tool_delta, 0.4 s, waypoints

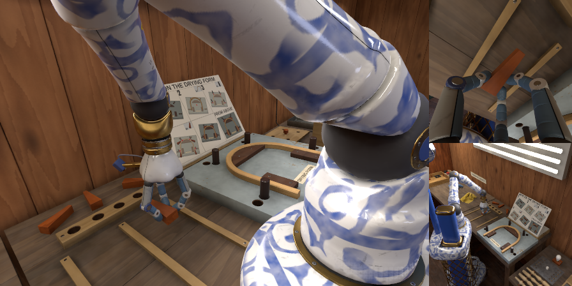R -128 334 445, -1 100 1, 54 -1 84, 25, tips 0 -27 147, 14 10 144, -13 10 144. Base. Camera 414, -2 37 93, 100 6 0

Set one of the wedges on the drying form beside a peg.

R463572461501499499485t500513495i503491499m498489499 B500500500
